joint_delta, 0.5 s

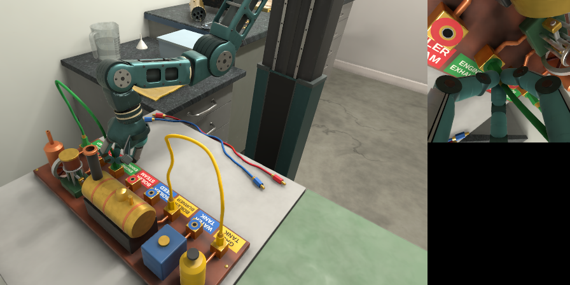R joints 7 30 69 11 -106 60, 556 -96 83, 19 -41 -89, 38 -81 45, 5, tips 0 -8 151, 10 6 152, -11 6 152. Torso joints 833. Base. Camera 806 468 581, -59 -53 -61, -69 72 5

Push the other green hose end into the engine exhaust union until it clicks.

R503519429501532492495t500502499i492496496m507496497 T499 B500500500
